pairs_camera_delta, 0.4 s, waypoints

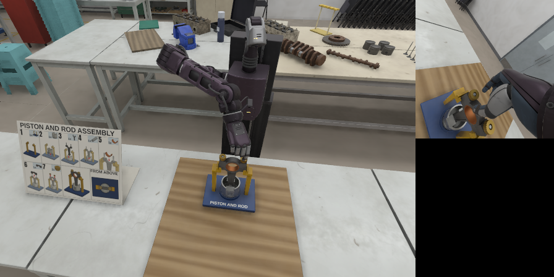R 109 51 744, 1 74 68, 35 63 -69, 19, tips 13 17 105, 13 61 105, 5 36 62, -8 34 54, -18 32 49. Base. Camera 789, 0 -74 -68

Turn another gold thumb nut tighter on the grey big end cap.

position x=-55 y=-2 z=+8 rotation rx=-0.2 ry=-16.8 rz=-15.5 grip=+1 thumb thumb_x=+0 thumb_y=+0 thumb_z=+0 index index_x=+0 index_y=-1 index_z=+0 middle middle_x=+0 middle_y=+0 middle_z=+0 ring ring_x=-1 ring_y=+0 ring_z=+1 little little_x=+0 little_y=+0 little_z=+1 | base forward=+0 left=+0 turn_left=+0.0
